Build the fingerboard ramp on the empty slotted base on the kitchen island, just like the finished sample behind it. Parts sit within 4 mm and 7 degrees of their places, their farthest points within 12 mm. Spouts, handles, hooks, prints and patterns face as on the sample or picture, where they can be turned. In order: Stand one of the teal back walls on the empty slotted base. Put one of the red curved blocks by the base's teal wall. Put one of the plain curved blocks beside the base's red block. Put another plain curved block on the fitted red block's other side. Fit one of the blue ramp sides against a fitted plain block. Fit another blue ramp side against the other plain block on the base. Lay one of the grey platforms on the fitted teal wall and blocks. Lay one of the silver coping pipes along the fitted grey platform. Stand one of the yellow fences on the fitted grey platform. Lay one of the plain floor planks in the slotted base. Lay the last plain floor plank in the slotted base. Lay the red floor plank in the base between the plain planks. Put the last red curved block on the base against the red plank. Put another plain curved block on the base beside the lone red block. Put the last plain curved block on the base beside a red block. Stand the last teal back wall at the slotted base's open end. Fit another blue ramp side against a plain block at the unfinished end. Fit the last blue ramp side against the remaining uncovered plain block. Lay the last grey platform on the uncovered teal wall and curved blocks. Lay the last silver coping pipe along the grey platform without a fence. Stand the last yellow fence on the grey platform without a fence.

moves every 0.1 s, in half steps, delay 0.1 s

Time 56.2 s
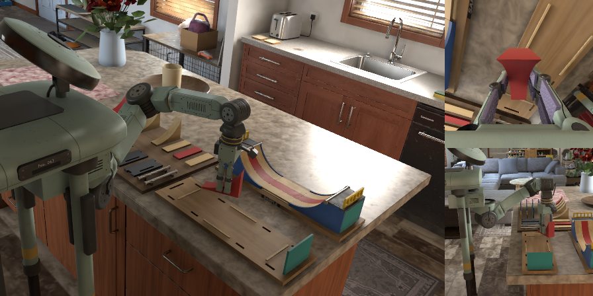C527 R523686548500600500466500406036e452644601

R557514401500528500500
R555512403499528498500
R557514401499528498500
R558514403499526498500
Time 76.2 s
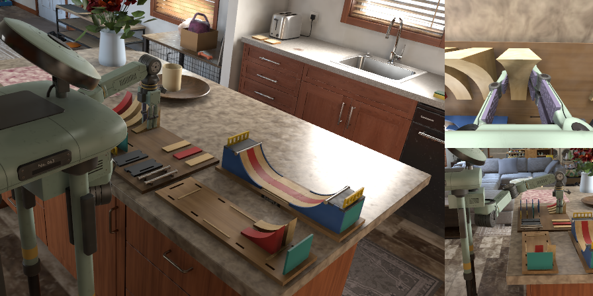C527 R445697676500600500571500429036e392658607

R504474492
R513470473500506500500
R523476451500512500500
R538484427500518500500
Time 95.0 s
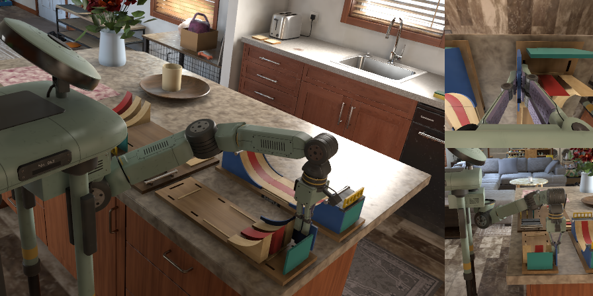C527 R575686502500600500429500430005e501647549

R490500490
hold
hold
hold
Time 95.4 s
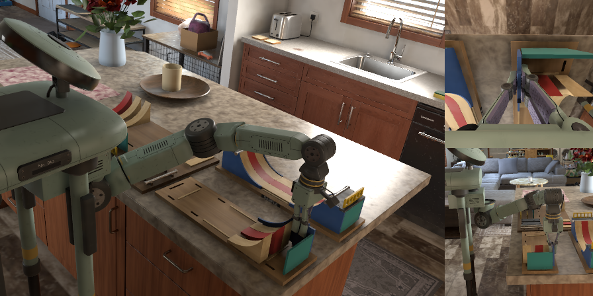C527 R573686500500600500429500430005e501647549

R500504500
R500510500
R500514500
R500512500
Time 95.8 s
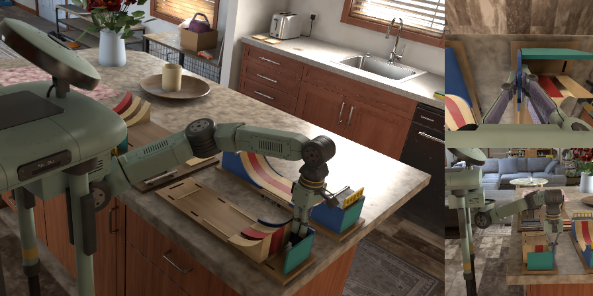C527 R573687500500600500429500430005e501647550

R501510502
hold
hold
hold
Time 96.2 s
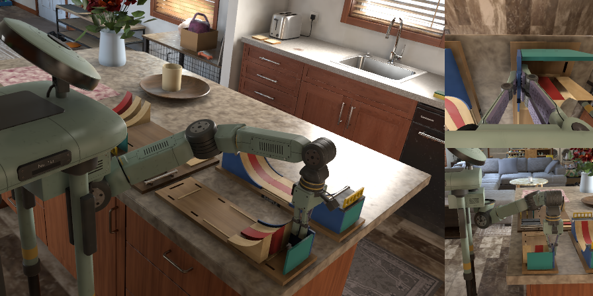C527 R573688499499600500429500430005e501648549

R500512503
R500520503499500498500
R500526503498500497500
R501528502
R501528502
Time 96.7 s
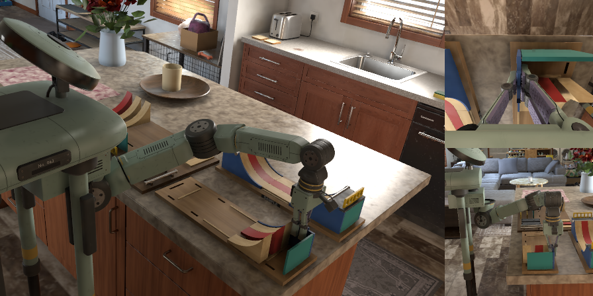C527 R573689499501600500429500430005e501648551

hold
R501522502
R501516502
R501510502
R501504502500500503511
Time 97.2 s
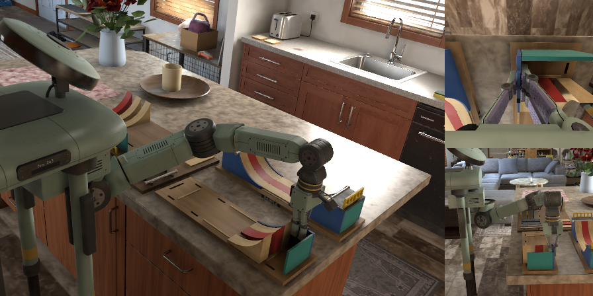C527 R573689500502600499429501430005e501648552

R501502502
hold
hold
hold
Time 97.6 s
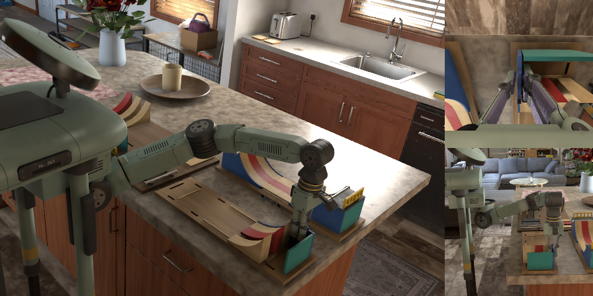C527 R573689500501600499429499430016e501649551

hold
hold
hold
R500484500
R500466500
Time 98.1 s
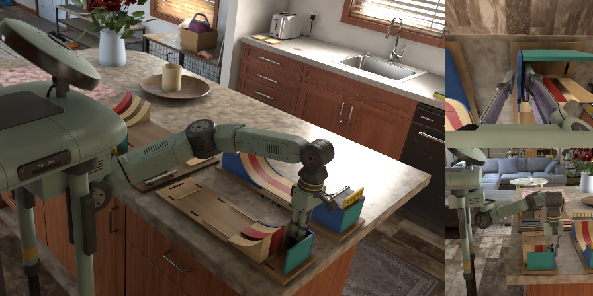C527 R573689500500600499429500430017e501648551

R499436498
R497420500
R490420507
R479442518502500499504
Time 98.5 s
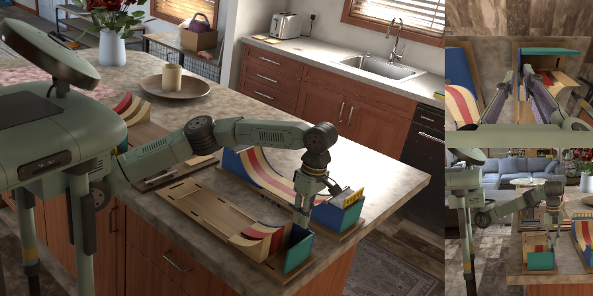C527 R573678500501600499429500430017e500644547

R458466541
R437488559
R420500574
R415504577
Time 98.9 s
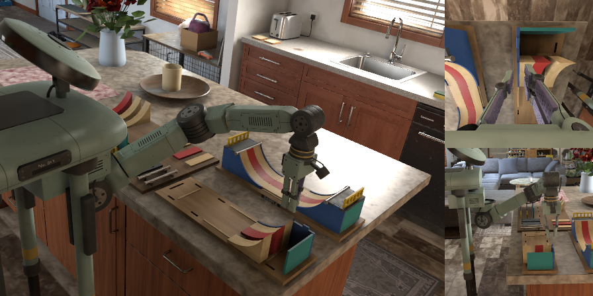C527 R563669509502600500429501430021e494639556

R412504577
R411504578500500503500
R409504579
R411504578
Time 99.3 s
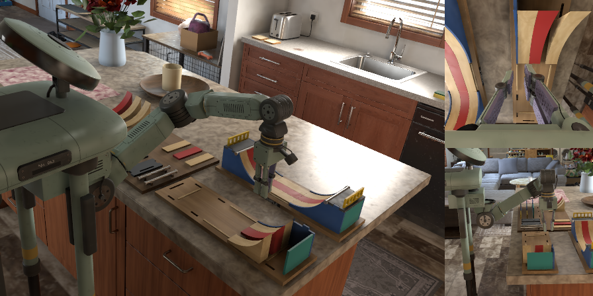C527 R548670523502600500429501430021e479637577

R412504579
R410504581
R412504579
R409504579
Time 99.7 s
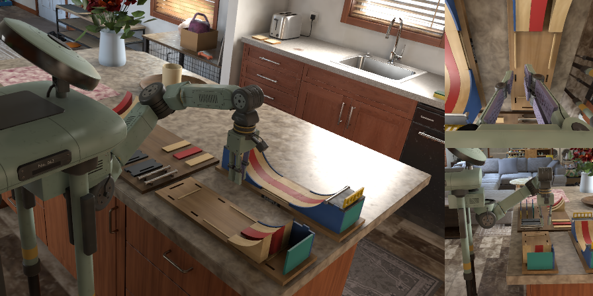C527 R530670539502600499429501430021e462638593

R409504579
R414502578
R412502579501500504500
R410502581e394522528
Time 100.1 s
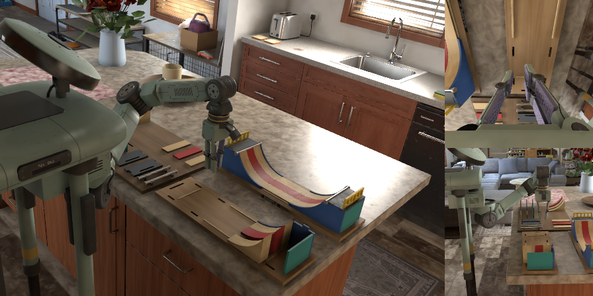C527 R509671557502600499429501430021e442643604

R410504581e383512516
R411504578e376504504
R412502577e375500492
R412502579e373494479
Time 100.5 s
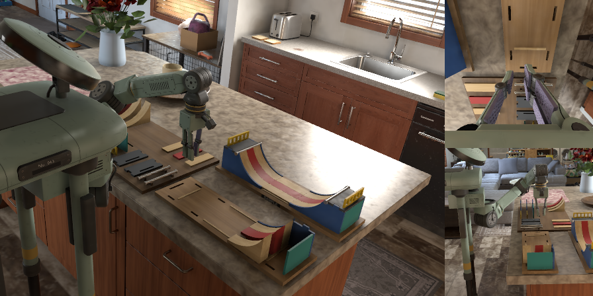C527 R493671571501600499429500430021e418646608

R414502578e378490468
R412502577e388498466
R412502577e397502461
R415502577e408502459
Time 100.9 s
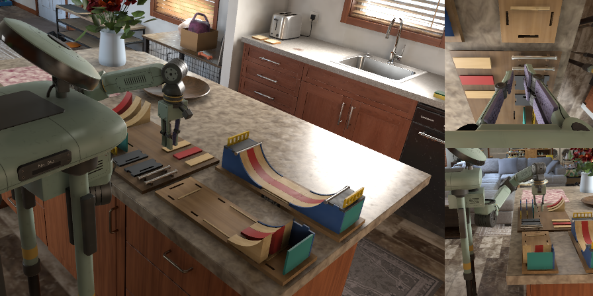C527 R473672590501600499429500430021e393646602

R412502579e409494447
R411502578e422500451
R412502577e433496450
R413502581e442500455
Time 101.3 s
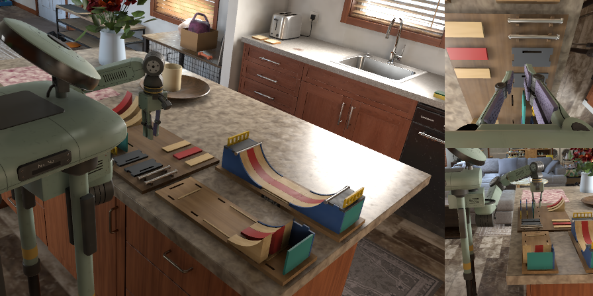C527 R457672604501600499429500430021e374646593

R415500577e453490453
R414502578e460500462
R414502578e470506472
R415502577e475502476
